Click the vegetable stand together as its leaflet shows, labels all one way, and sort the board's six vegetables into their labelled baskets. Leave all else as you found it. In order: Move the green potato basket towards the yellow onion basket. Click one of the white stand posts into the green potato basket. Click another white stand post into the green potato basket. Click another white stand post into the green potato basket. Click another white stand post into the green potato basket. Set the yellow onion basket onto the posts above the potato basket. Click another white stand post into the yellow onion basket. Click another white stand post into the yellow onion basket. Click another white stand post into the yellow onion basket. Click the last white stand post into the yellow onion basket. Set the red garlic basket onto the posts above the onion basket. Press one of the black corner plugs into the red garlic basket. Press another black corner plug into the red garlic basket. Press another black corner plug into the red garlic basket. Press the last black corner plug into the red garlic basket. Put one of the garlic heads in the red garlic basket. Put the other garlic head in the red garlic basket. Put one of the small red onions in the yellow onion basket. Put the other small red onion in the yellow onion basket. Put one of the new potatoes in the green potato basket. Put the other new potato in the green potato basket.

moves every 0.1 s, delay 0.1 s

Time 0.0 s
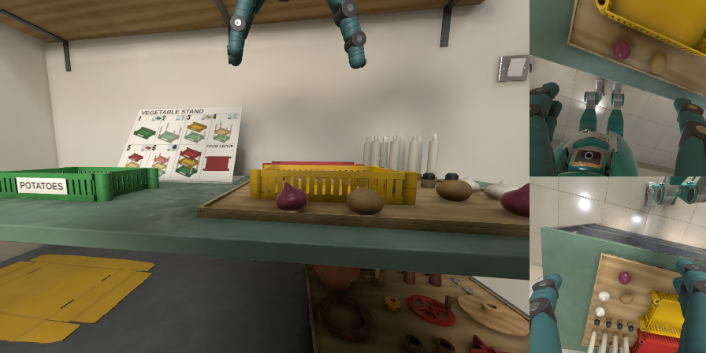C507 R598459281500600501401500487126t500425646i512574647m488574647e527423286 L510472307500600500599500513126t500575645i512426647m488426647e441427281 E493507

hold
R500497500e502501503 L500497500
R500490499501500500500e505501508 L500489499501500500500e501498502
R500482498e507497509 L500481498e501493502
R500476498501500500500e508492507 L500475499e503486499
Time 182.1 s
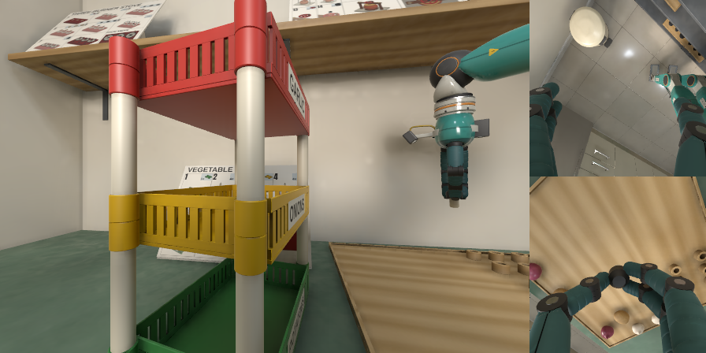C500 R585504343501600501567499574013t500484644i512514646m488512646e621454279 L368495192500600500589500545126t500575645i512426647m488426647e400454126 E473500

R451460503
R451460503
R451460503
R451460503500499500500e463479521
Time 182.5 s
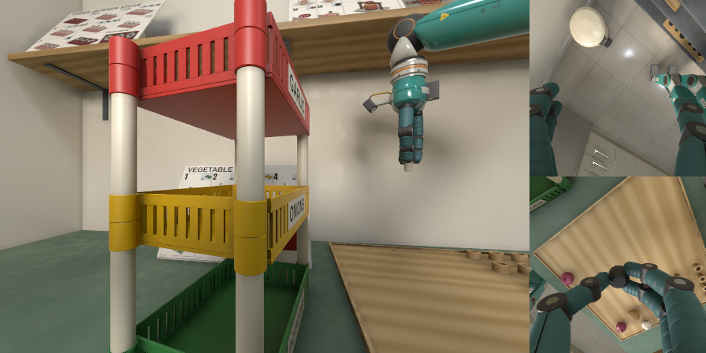C500 R561484344500600500566500575013t500484644i512514646m488512646e609447290 L368495192500600500589500545126t500575645i512426647m488426647e400454126 E473500

R451460503e461477517
R451460503
R451459503500499500500
R451461503e448475509
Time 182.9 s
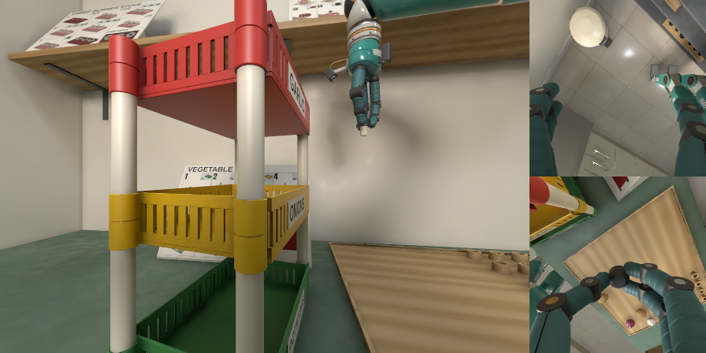C500 R542469345500600500566500576013t500484644i512514646m488512646e590437297 L368495192500600500589500545126t500575645i512426647m488426647e400454126 E473500

R451463502500499500500e446470500
R454467502e446471494
R463482502e458483495
R474496501501499501500e477493498
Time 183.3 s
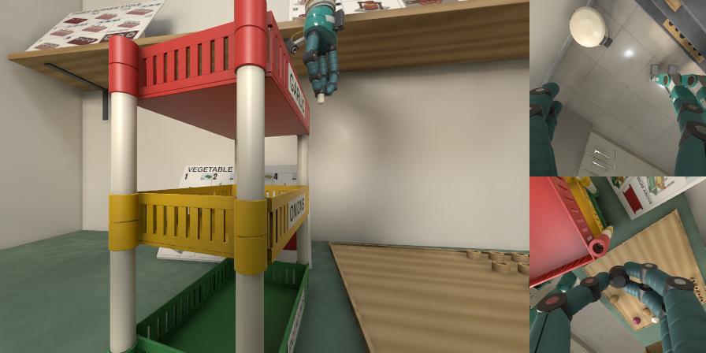C500 R520453345500600500564500576013t500484644i512514646m488512646e568426296 L368495192500600500589500545126t500575645i512426647m488426647e401454126 E473500

R488504502
R497500501i500477489
R500500500
hold
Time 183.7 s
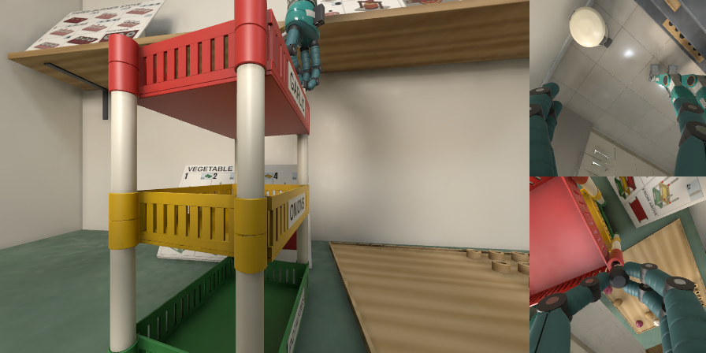C500 R517454346500600500564500577013t500484644i512514646m488512646e565426296 L368495192500600500589500545126t500575645i512426647m488426647e400454126 E473500

R500502500
R500507498502500498500
R500512495503500496500
R500512496
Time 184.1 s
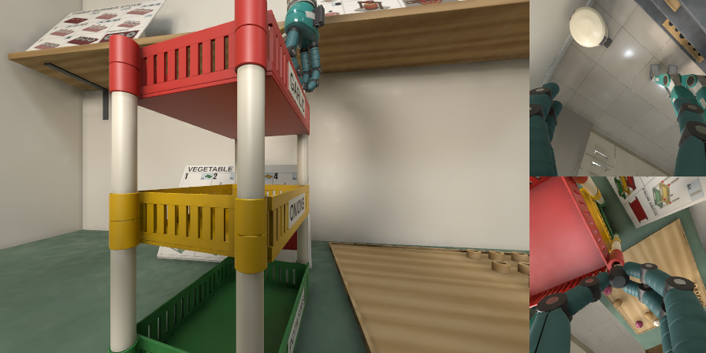C500 R517457345503600503564496577013t500484644i512514646m488512646e567426296 L368495192500600500589500545126t500575645i512426647m488426647e400454126 E473500

R500510498
R500510500
R501511501499500501500
R500512500498500502500
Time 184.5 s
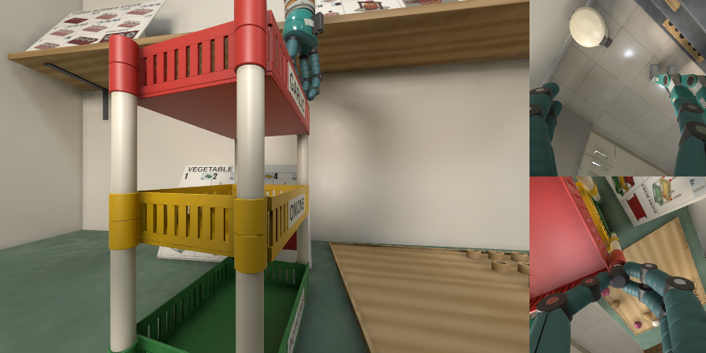C500 R517461345503600502564496577013t500484644i512514646m488512646e569428297 L368495192500600500589500545126t500575645i512426647m488426647e400454126 E473500

R500512500498500503500
R500512500498500502500
R500515500
R500514500
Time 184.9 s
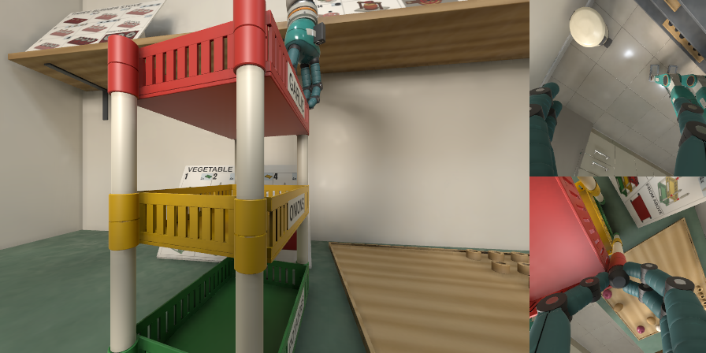C500 R517464345500600501564500577012t500484644i512514646m488512645e572429298 L368495192500600500589500545126t500575645i512426647m488426647e400454126 E473500

R500513501i500479491
R500508501
R500503501
R500498501
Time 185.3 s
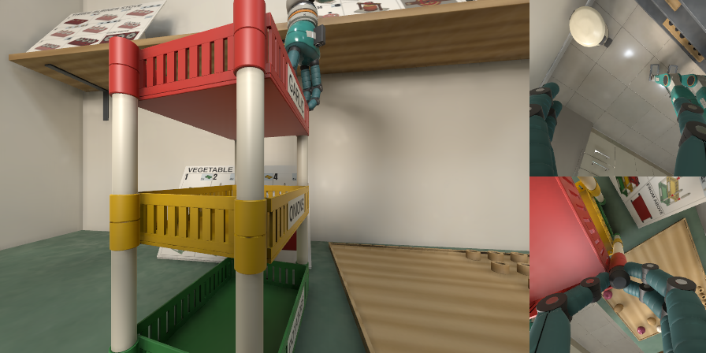C500 R517464345500600501564500577012t500485644i512515645m488513645e571429298 L368496192500600500589500545126t500575645i512426647m488426647e400454126 E473500

R500495501
R500494500
hold
hold
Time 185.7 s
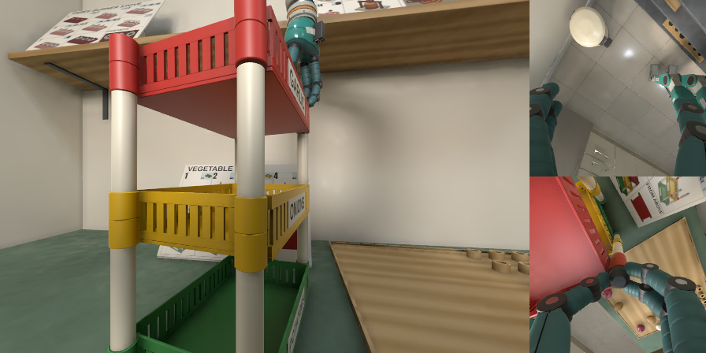C500 R517462345500600500564500577013t500484644i512515646m488513645e570429298 L368495192500600500589500545126t500575645i512426647m488426647e401454126 E473500

hold
R500504500t500519491i500484494m500485494
R500506500t500507497i500494498m500495498
R501504500t500499500i500501500m500501500
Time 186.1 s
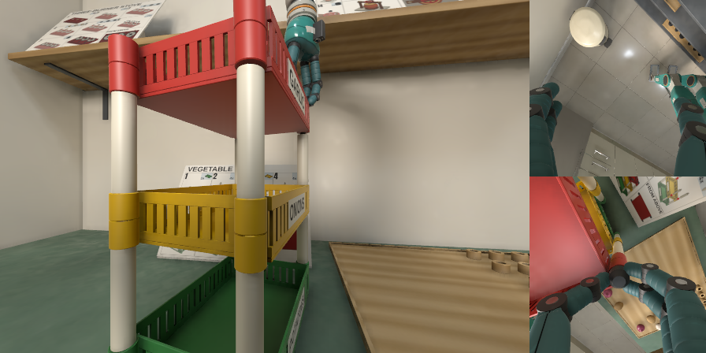C500 R517464345500600500564500577013t500484644i512515646m488513646e571429298 L368495192500600500589500545126t500575645i512426647m488426647e400454126 E473500

Rt500498500i500502500m500502500
R500502500t500497500i500503500m500503500
R501500500t500496500i500504500m500504500
R505489499t500491500i500509500m500511500
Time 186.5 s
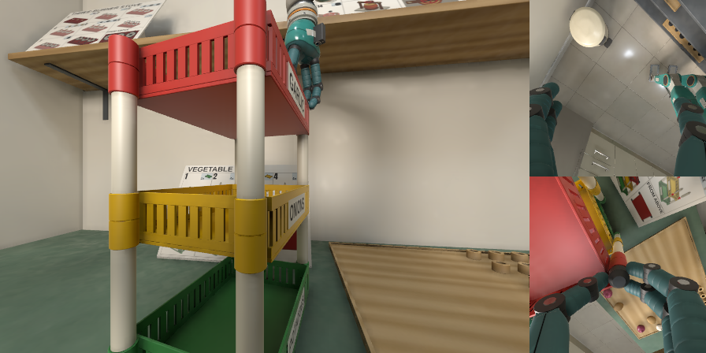C500 R517464344500600500564500577020t500480644i512519646m488516646e571429298 L368495192500600500589500545126t500575645i512426647m488426647e400454126 E473500

R513482496t500493501m500510501
R529498490500501500500i500505501e530499491
R545521485e553507488
R552534483
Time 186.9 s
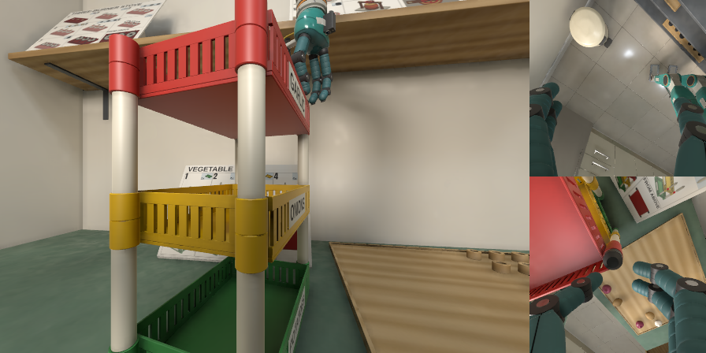C500 R526462342500600500565500576035t500473645i512526647m488525647e584429295 L368495192500600500589500545126t500575645i512426647m488426647e401454126 E473500

R552535482
R550536482499501500500
R550535482
R551535483
